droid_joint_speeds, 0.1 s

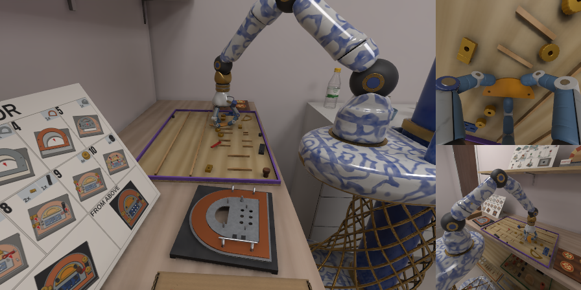R joints 27 43 -7 94 7 43 -39, 485 -267 8, 0 1 -100, 100 3 0, 46, tips 0 -32 134, 27 15 135, -26 15 134. Torso joints 550. Base. Camera 451 669 348, 5 -90 -42, -100 -6 1

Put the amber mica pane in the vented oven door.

[0.00, 0.00, 0.00, 0.00, 0.00, 0.00, 0.00, 0.71, 0.000, 0.011, -0.013, -0.005, -0.006, -0.015, 0.014, -0.006, -0.015, 0.000, 0.000, 0.000, 0.00]
